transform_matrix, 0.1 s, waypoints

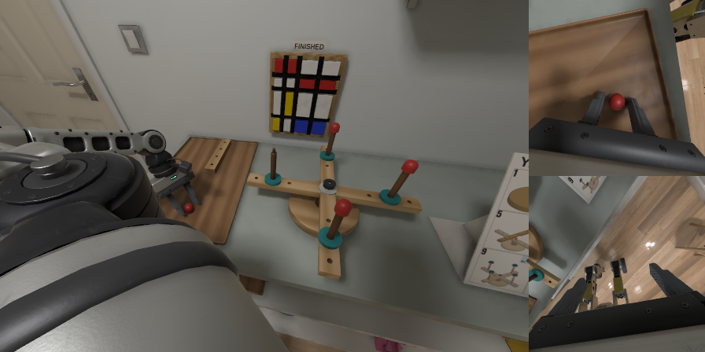R 363 -178 269, 0 0 -100, 0 -100 0, 110. L 158 495 27, 8 -33 -94, -97 -24 0, 42. Base. Head 49 41. Camera 95 64 472, 49 57 -66, 76 -65 0
right matrix: 1.000 0.000 0.001 0.363 0.000 -1.000 0.001 -0.178 0.001 -0.001 -1.000 0.269; gripper: 0.110
left matrix: 0.223 -0.971 0.082 0.158 -0.912 -0.238 -0.334 0.495 0.344 0.000 -0.939 0.027; gripper: 0.042
base: 0.000 0.000 0.000
head: 0.859 0.721

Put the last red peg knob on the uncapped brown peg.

right matrix: 1.000 0.000 0.001 0.362 0.000 -1.000 0.001 -0.179 0.001 -0.001 -1.000 0.269
left matrix: 0.229 -0.970 0.085 0.158 -0.911 -0.244 -0.332 0.494 0.343 -0.002 -0.939 0.025
